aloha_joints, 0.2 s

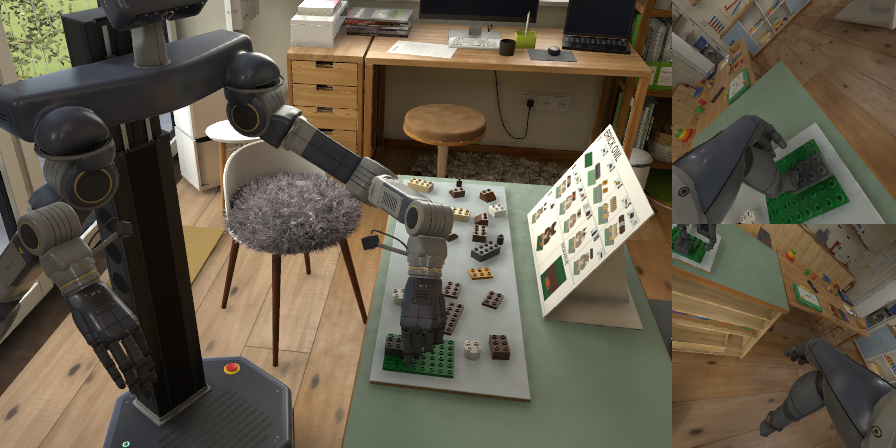R joints 99 47 -63 135 59 -100 11, 334 -330 894, 0 0 -100, 100 1 0, 96, tips 15 -12 123, 21 106 124, 4 106 125, -13 107 122, -28 104 102. L joints 21 63 -59 62 68 -70 -31, 612 63 808, -1 2 -100, -52 85 2, 24, tips 15 -20 124, 15 -74 125, 6 -44 74, -10 -41 66, -22 -39 60. Torso joints 473. Base. Camera 1084 -692 1601, -56 65 -51, 76 65 0
[0.363, 1.098, -1.022, 1.079, 1.189, -1.221, -0.538, 0.25, 0.015, -0.020, 0.124, 0.015, -0.074, 0.125, 0.006, -0.044, 0.074, -0.010, -0.041, 0.066, -0.022, -0.039, 0.060, 1.728, 0.816, -1.097, 2.349, 1.037, -1.741, 0.185, 1.00, 0.015, -0.012, 0.123, 0.021, 0.106, 0.124, 0.004, 0.106, 0.125, -0.013, 0.107, 0.122, -0.028, 0.104, 0.102, 0.473, 0.000, 0.000, 0.000]

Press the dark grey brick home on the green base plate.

[0.379, 1.095, -1.009, 1.111, 1.192, -1.231, -0.528, 0.26, 0.016, -0.020, 0.125, 0.015, -0.073, 0.125, 0.006, -0.044, 0.074, -0.010, -0.041, 0.065, -0.021, -0.039, 0.060, 1.729, 0.819, -1.092, 2.352, 1.043, -1.743, 0.186, 1.00, 0.015, -0.012, 0.123, 0.021, 0.106, 0.124, 0.004, 0.106, 0.125, -0.013, 0.107, 0.122, -0.028, 0.104, 0.102, 0.473, 0.000, 0.000, 0.000]
